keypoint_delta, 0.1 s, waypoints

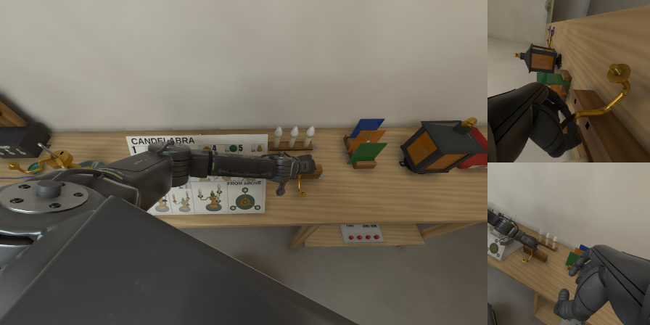R 501 341 100, -42 91 -3, -8 0 100, 13, tips 14 21 91, 14 58 92, 6 36 62, -8 34 56, -18 32 51. L 207 651 396, 6 81 58, -100 7 1, 2, tips 15 -28 91, 16 -48 92, 5 -37 54, -8 -31 84, -17 -33 45. Base. Head 26 57. Camera 1543, 0 84 54, 100 0 0

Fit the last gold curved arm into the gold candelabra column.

R500500500501500495500500504t500500500i500501501m500500500r500500501l500500500 L500484500505499499496500499t501486492i501509495m500500500r500499503l500500500 B500500500 E496498
